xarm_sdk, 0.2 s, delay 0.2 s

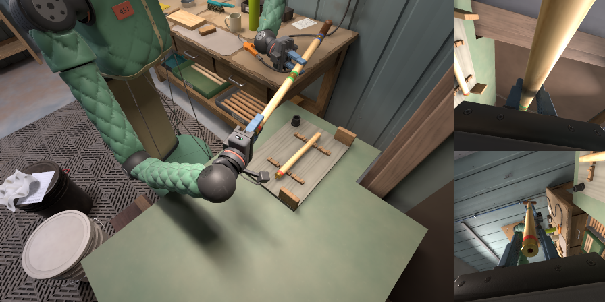R 728 -174 298, 1 100 -1, -5 -1 -100, 36. L 737 133 293, 87 -50 0, 0 0 100, 26. Camera 909 -563 752, -37 48 -80, 85 51 -9
right.set_servo_cartesian([728.0, -174.2, 298.3, -90.5, 3.0, -0.6])
right.set_gripper_position(280)
left.set_servo_cartesian([736.5, 133.1, 293.3, 90.0, 0.3, 60.3])
left.set_gripper_position(199)

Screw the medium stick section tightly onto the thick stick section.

right.set_servo_cartesian([728.3, -173.6, 298.0, -90.6, 3.0, -0.6])
right.set_gripper_position(2)
left.set_servo_cartesian([736.6, 133.0, 293.8, 90.0, 0.2, 60.3])
left.set_gripper_position(2)
